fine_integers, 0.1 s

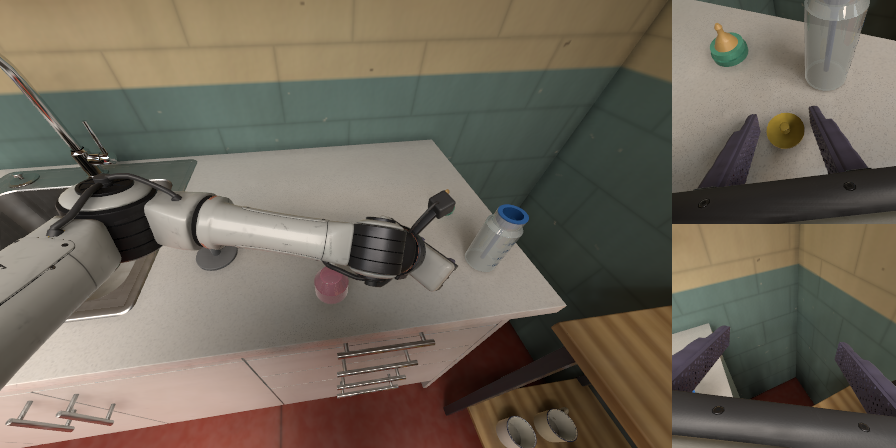R 268 -528 431, 87 -29 -40, -38 -91 -17, 128. L 456 -190 29, 48 -57 -67, -76 -65 0, 60. Base. Camera 150 1 433, 69 1 -73, 1 -100 0
26812,-52783,43112,24891,-6376,16750,12800,45638,-19032,2861,23557,-10888,10515,6019,0,0,0

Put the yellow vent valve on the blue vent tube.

26810,-52784,43114,24890,-6376,16751,12800,45640,-19014,2878,23565,-10886,10508,2020,-16,-4,2
